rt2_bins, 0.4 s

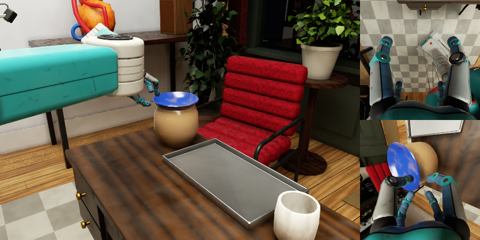R 681 -356 170, 45 -43 -79, 12 90 -42, 40, tips 0 -26 123, 27 0 123, 0 27 123, -26 0 123. L 416 -51 300, 0 0 -100, 0 -100 0, 126, tips 0 73 123, 73 0 123, 0 -73 123, -73 0 123. Camera -135 -610 443, 91 18 -38, 19 -98 -1

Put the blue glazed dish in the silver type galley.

0 135 112 113 128 128 128 176 128 128 128 128 128 128 128 128 128 128 128 128 128 128 128 128 128 128 0 128 128 128 128 128 128 128 128 128 128 128 128
